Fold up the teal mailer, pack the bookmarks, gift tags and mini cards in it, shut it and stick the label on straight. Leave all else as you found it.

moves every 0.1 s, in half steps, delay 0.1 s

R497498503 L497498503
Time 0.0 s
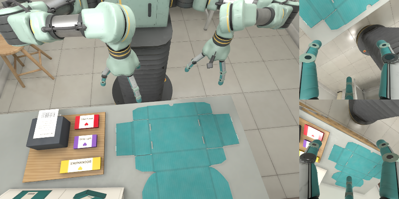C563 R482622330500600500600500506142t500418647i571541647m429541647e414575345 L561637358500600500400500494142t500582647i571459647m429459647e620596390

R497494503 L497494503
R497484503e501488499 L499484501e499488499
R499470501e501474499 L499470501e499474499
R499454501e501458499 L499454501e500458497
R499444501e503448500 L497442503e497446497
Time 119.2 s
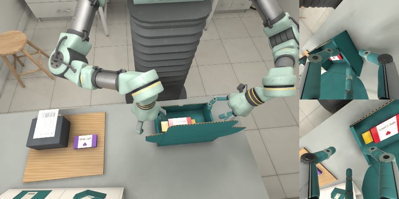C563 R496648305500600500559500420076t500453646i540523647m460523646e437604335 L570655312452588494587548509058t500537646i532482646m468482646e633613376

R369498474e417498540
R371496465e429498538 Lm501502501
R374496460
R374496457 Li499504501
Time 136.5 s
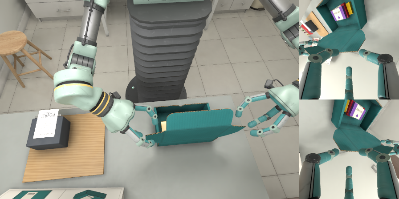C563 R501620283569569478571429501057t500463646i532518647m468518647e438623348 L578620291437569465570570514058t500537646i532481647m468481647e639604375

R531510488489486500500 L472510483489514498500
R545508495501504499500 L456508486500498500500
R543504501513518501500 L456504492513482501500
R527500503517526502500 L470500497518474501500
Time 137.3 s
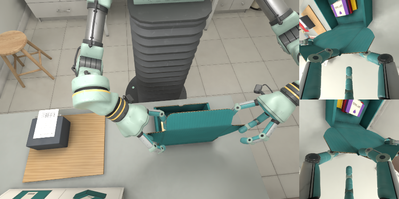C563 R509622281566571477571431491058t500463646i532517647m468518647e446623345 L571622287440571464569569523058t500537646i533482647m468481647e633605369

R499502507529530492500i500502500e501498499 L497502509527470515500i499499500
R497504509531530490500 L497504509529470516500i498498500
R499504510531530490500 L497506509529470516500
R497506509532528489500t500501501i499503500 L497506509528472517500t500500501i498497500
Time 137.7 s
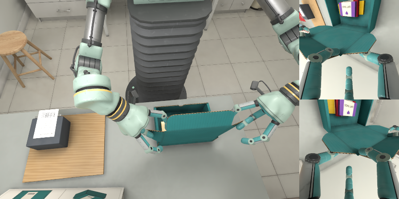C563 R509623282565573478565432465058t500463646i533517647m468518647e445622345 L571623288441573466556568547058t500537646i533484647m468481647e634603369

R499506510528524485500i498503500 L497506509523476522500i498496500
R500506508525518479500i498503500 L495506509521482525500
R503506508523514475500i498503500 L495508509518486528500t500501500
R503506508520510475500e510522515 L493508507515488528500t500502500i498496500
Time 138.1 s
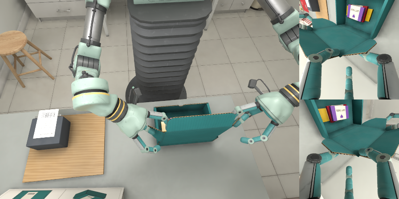C563 R509624283569570481553434447057t500465647i532518647m468518647e443623346 L571624289437570468541566563057t500535647i532483647m468481647e635604370

R503504508515508481500t500498500i499503500 L495504506511492521500
L494500503505496513500t500503501
Rt500497500 L494498503
Lt500503501
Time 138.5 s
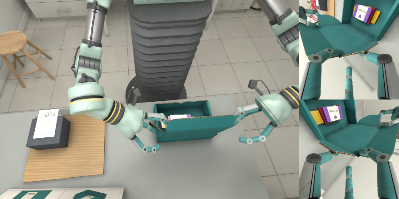C563 R509625284574565484544434439057t500464647i532518647m468518647e443626348 L570625290431565469532566569057t500536647i532482647m468481647e635606372

Ri498504500
R501498501 Lt500503500
Rt500497500
R503500503505502494500 L494500503503498506500t500504500
R503502506511506485500t500496501 L492502506508494515500
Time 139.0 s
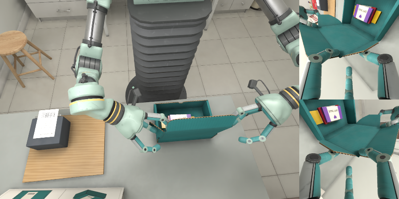C563 R509626284575565484544434439057t500464646i532518646m468518647e443626348 L570625290430565469531566569057t500536646i531482647m468481647e635606372

R506506508513504477500 L490506507509496525500i499496500
R507508510510496468500 L488508508503502532500i500496500
R510510510506490464500 L483510506497510535500
R514510508503486462500t500497501 L482510505493514537500t500502501
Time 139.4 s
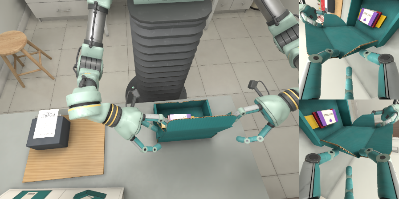C563 R510626285582556488536433435058t500463646i531519646m468518647e444628350 L569626291422556471522567571058t500538646i531481646m468481647e634609374

R514508508497480468500 L482508505490520532500
R513506509491474481500 L483506506487526517500i501498500
R513504509481468491500e523488481 L483504506480532506500t500501501i501500500
R512502511477466498500i501500501e523480475 L485502508477536498500t500500501i501502500
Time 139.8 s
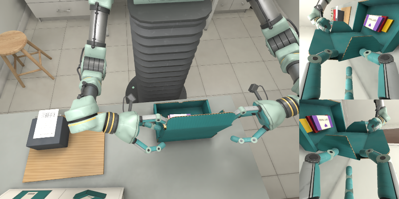C563 R512628286591542498532427440059t500461647i530521646m468518647e447630352 L567627292412542479519573565060t500539647i531479646m468481647e630614374

R512502511476464500500t500500501i501498500 L486502509476536494500i501503500
R509502511476464500500t500501500i501497500 L486500509476536494500t500499500i500502500
R508502518472468501500 L486502515471532493500t500498500
R505504527465474500500t500502500 L485504525466526493500
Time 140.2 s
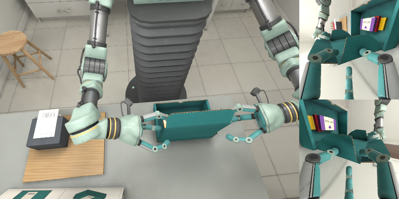C563 R514628288590542511543420458059t500461647i532519647m468518647e449627348 L565628293410543492534580549059t500539647i532481646m468481647e626613368

R503508535459480500500t500501500 L487506534460520490500t500498500
R502510542455484499500t500501500 L489508541456516489500
R500510544453486500500 L487510543454516490500
R500512544453484500500e514540538 L487512543454516490500t500501500
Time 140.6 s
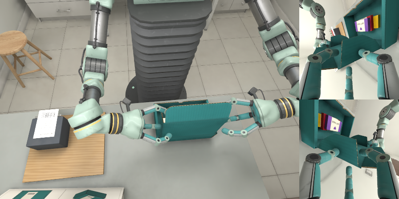C563 R514630293588546511547413483057t500463647i532519647m468518647e449629350 L564629298412546492543586526057t500536647i532481646m468481647e626615370

R500516541456486500500 L489516539457514490500
R500520538459490500500 L490520534461510492500t500502500
R498522534463494499500 L491522533464506491500
R498524534465496500500 L491524533466504493500
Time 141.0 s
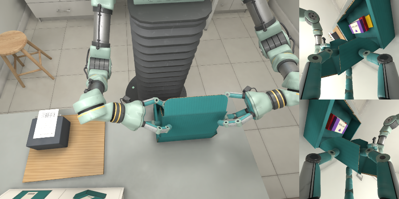C563 R514633299587549505548413508057t500463647i532519647m468518647e450636357 L563632304414549487549587502058t500537646i532481646m468481647e628621378

R498524531466496501500 L493524534466504493500t500501500e486544547
R498524531466496501500t500499500 L494524533466504493500
R497528530465496500500e534534551 L494528530464504491500
R498532528463496499500e539536555 L494530527464504491500
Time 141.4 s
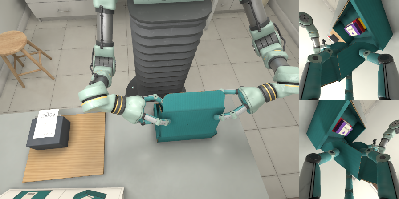C563 R513637304587550497549416526058t500464646i532519647m468518647e453642365 L562636309415549479553584484059t500537646i532481646m467481647e627628386

R497534527462494500500e543534556 L494534527463506490500
R498536526460494502500m501500500 L495536526463506490500
R498534523462494500500 L495534523464506491500t500501501m501501499
R498532520465496500500 L495532520466504493500
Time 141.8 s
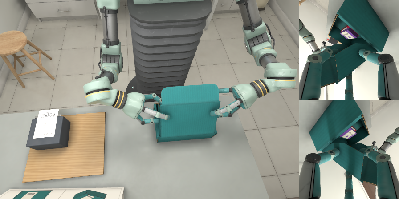C563 R513642308587548489548424545058t500463646i532519647m467519647e459648375 L562642313417548471556576466059t500537646i532481646m467481647e624634394

R498524514473498500500 L496524516472502495500m502502499
hold
R499506504493500499500t500498501m502499500
Rm502499499
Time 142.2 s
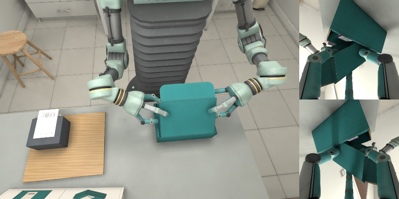C563 R513646310587546483547431555058t500463646i532519647m467519647e465651382 L562645315418546465557569455059t500537647i532481646m467481646e620640402

hold
Lm502502500
R497498503
R493494502m501498500
R489488506
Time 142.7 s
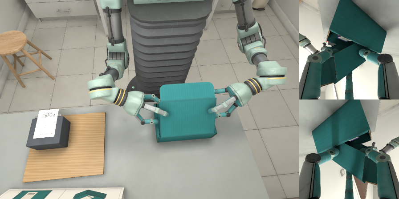C563 R513646310587546483547431556059t500462647i532519647m468519646e465651382 L562646315418546465557568455058t500537647i532481646m468482646e620640402

R485482522e488502508
R482480537500502500500t500501500m501500500
R464484532m500501500
R447488516t500497499i504502500m496503500 Lm502501500
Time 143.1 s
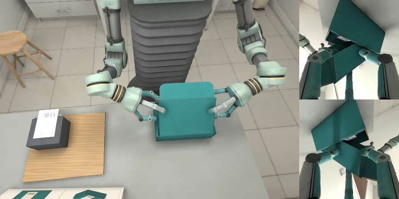C563 R510644314587546483547431555058t500462647i532519647m468517646e463651384 L562646315418546465557568455059t500538647i532481646m468482647e620640402

R438482500t500488499i511506500m488508500 Lm502501500
R439472490t500480499i520511499m480513499e440486477 Lt500499499
R447460486505506507500t500482500i517510500m483510500e438480467 Lm502500500
R454454488512512514500i511506500m490506500e433474460 L499498501
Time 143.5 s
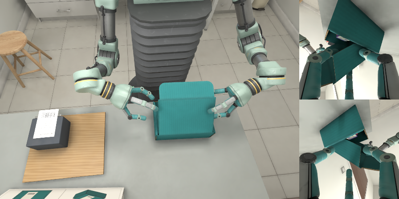C563 R501641314587546482548431555089t500447646i545526647m454527647e453651384 L561646315418546465557568455058t500537647i532481646m468482647e620640402

R467446494518518522500i504502500e426464450
R479440499522522526500e421454441
R492436503524524530500e421440429
R500436508524524530500
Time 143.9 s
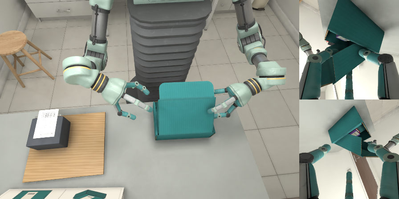C563 R495632312578559479562433542104t500440647i552530647m448530647e441646377 L561646315418546465557568455058t500537646i532481646m468482647e620640402

R509436511524524530500
R513438515527526530500 Lm501500500
R523444516527526530500
R535452518527526530500
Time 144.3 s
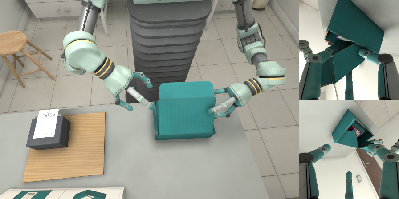C563 R496622314563575478578441522104t500440647i552530647m448530647e427631363 L561646315418546465557568455058t500537646i532481646m468482647e620640402

R545464520527526530500e506390399 Lm501499500
R555474521527526530500
R559482519525526532500
R562486519525526532500
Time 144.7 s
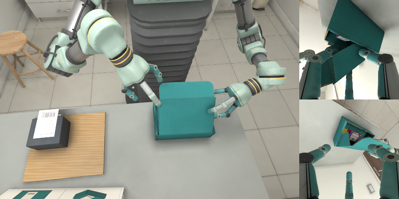C563 R504617317545588483589455501104t500440647i552530647m448530647e425612345 L561646315418546465557568455058t500537646i532481646m468482647e619640402

R561490516524526530500
R561494513524526530500
R564498507525526532500e591418443
R565502503525526532500
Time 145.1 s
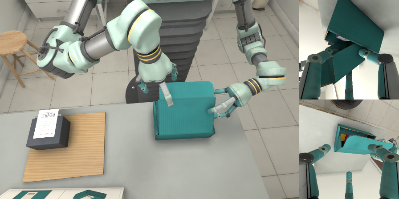C563 R514616319526596491595473482104t500440647i552530647m448530647e435594332 L561646315418546465557568455058t500537646i532481646m468481647e619640402

R565506500525526532500 Lm501500499
R561508496522524529500
R542506498515516519500
R521502501507508510500
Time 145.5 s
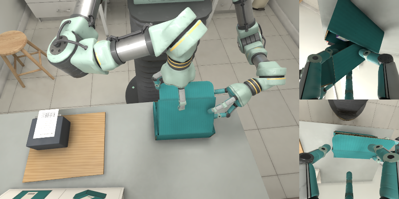C563 R524618318507600503594494465104t500440647i552530647m448530647e452581324 L561646315418546465557568455058t500537646i532481646m468481646e620640402

hold
hold
hold
hold
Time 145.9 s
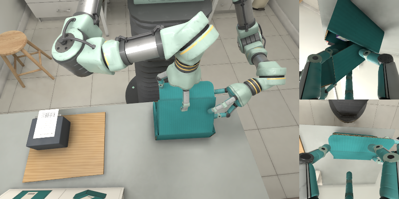C563 R526618319505600505593498463104t500440647i552530647m448530647e456578323 L561646315418546465557568455058t500537646i532481646m468481646e620640402

R518502501506506505500 Lm502500500
R541506500510512512500
R559506501510510512500e582490497
R562506500
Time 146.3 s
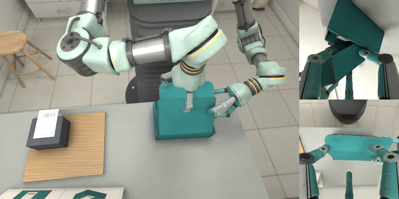C563 R529619318502600508592501461104t500440647i552530647m448530647e460577323 L561646315418546465557568455058t500537646i532481646m468481646e620640402

R543518510503502503500
R519530515504500501500 Lm502501500
R499540521506500500500
R495542523506500500500 Lm502502500
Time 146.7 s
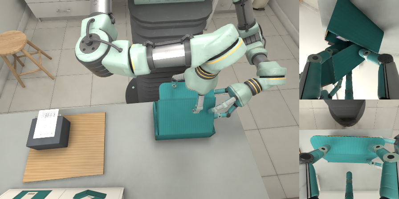C563 R537623320498599512591507459104t500440647i552530647m448530647e470578323 L562646315418545465557568455058t500537646i532481646m468481647e620640402

R495542526506500500500
R497542524506500500500
R497544524506500500500e500548511 L504492504
R495542523e499550513 L509486508m499499500
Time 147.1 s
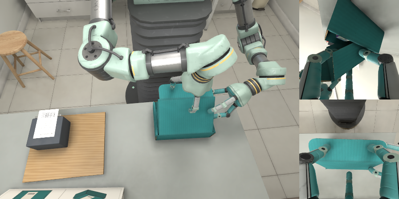C563 R537630323499599515591508459104t500440647i552530647m448530647e469584324 L561646315418546465557568455057t500537646i532481646m469482647e620640402

R495530517503500500500e502536510 L509480522500502500500
R496514510 L513480536
L530484536
L549492518501500499500
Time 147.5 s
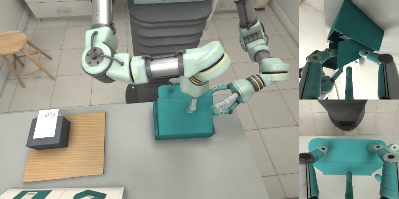C563 R536635326499598517591508459104t500440647i552530647m448530647e469590325 L563644318418546466557568454058t500537646i532481646m468482647e622639404

L558504475509498487500e530470468
L557514430519496477500e522456414
L547520399526496466500e511444376
L537522384530494462500e496436360
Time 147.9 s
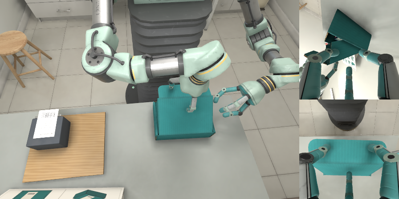C563 R536635326499598517591508459104t500440647i552530647m448530647e469590325 L573645313422554468563566459058t500537646i532481646m468481647e627634402

L524520380531492461500e476432352
L511520379531492461500
Ri498500500 L495520381530492459500
L477522386528492461500
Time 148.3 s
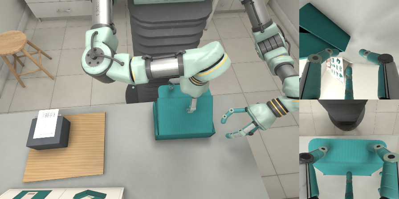C563 R536635326499598517591509459105t500440647i553530647m448530647e469590325 L578650293437574478577557473058t500537646i532481646m468481647e625623378

Ri498500500 L444524410528492461500
Ri498500500 L411526437526494464500
L387524463517496475500
Ri497500500 L377522479508498486500
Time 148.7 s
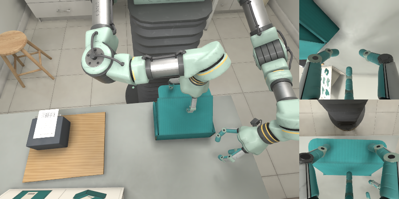C563 R536635326499598517591509459105t500440647i553530646m448530647e469590325 L571655279453588488588545484058t500537646i532481646m468481647e610612355

L375518493
L380514500
L414506505
L452502505
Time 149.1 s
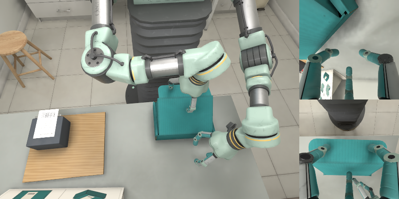C563 R536635326499598517591508459104t500440647i552530646m448530647e469590325 L548659276459591491591540486058t500537646i532481646m468481647e595611349

hold
hold
hold
hold
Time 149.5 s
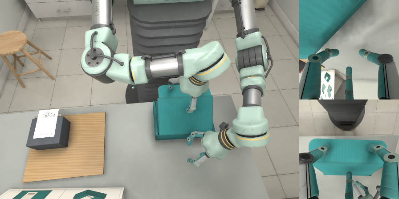C563 R536635326499598517591508459104t500440647i552530646m448530647e469590325 L545659276459591491591539486058t500537646i532481646m468481647e592612349

hold
L499496504
L500496506
hold
Ri498499501
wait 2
Ri499500501 L495496509
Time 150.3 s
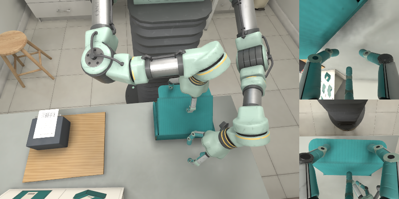C563 R536635326499598517591508459104t500440647i552530647m448530647e469590325 L545659277459591491591540486058t500537646i532481646m468481647e592612349

R497500503 L492496517
Ri499500500 L490498523
R497500503497500500500 L488498525
R497506509484504499500
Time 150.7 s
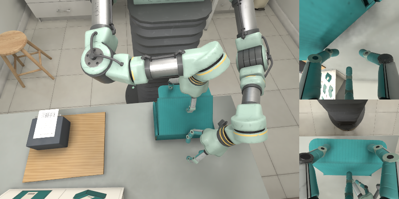C563 R536635326499598517591508459104t500440647i552530647m448530647e469590325 L544659279459591491591540486058t500537646i532481646m468481647e593614350

R495514514469506498500
R496524510462506497500 L497498506
R497532500462504497500i498500500 Li503500500
R501534487466502498500 Li504499501
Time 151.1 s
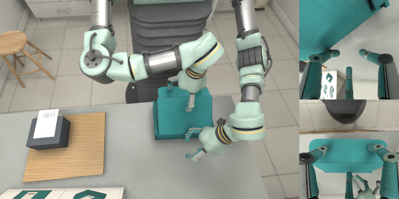C563 R536638327500600502590500456105t500440647i553530647m448530647e467592326 L543659280459591491591540486056t500537646i529482646m468481647e594615351

R501532479472500498500e502542515
R500526473476500500500i496501500e502540515 Li506499501
R500520473480500498500
R499522483484500499500 Li507499501
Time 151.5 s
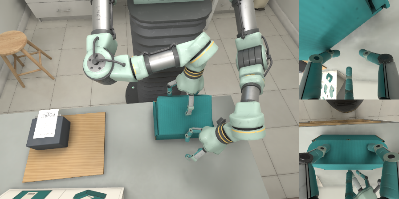C563 R536643323501599486590493456105t500439646i553529647m448530647e467597328 L543659280459591491591540486056t500537646i529482646m468481647e594614351

R498526493i496501500
R497530500497500500500t500502500 Li507498501
R499528501503500500500 Li508498501
R497524500508500500500t500503501
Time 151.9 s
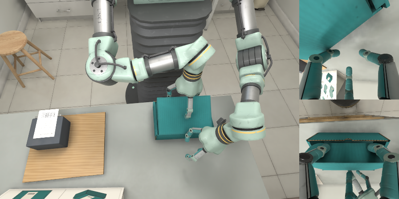C563 R536648322501598482590491456105t500439646i552529646m448530647e467602330 L543659280459591491591540486056t500537646i530482647m468481647e594614351

R499516499511500500500i497502501
R499508499510500501500 Li508498500
R499504499506500500500 Li509498500
Rm500499500
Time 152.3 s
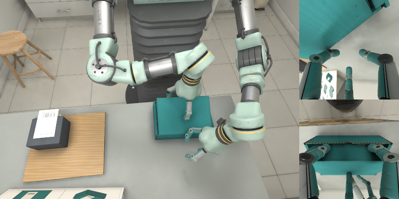C563 R536651322501599488589494456105t500439647i552530647m448531647e467604331 L543659280459591491591540486057t500537646i530482647m468481647e594614351

hold
Rt500503500i497501500
Rm501499500
R499502499504500501500 Li508499500
R497504500513500501500 Li508499501
R497506503516500501500t500500499i499503500m499500501 Li508500501
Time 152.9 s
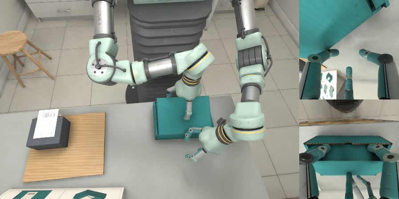C563 R536651322501599488590494456105t500440647i552530647m447531646e467604331 L543659280459591491591540486058t500537646i532481646m468481647e594614351

R497508506i500503499m499500501
R499510507t500497500i502505500m498501502
R499512507t500497501i503505500
R497510509t500494501i505506500m498501502
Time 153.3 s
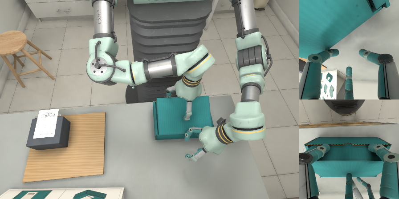C563 R536651323501600492590495456110t500438646i553531647m443533645e467604331 L543659280459591491591540486058t500537646i532481647m468481647e594614351

R496508510t500494500i505505499
R498508511t500494499i506503499m498501501
R498508511t500497500i504500500e502514507 Li506501500
R498514511t500499500i502498501m500500502e503518508
